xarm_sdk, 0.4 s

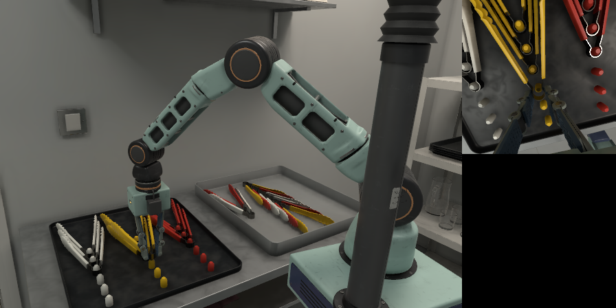R 412 396 62, 1 0 -100, 15 -99 1, 25. Base. Camera -447 525 614, 88 -36 -31, -37 -93 3
arm.set_servo_cartesian([411.6, 396.4, 62.5, 179.6, -0.6, 8.8])
arm.set_gripper_position(151)
base.move(0.0, 0.0, 0.0)

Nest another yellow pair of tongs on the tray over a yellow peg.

arm.set_servo_cartesian([411.7, 395.8, 31.6, 179.7, -0.7, 8.7])
arm.set_gripper_position(3)
base.move(-0.1, 0.0, 0.0)
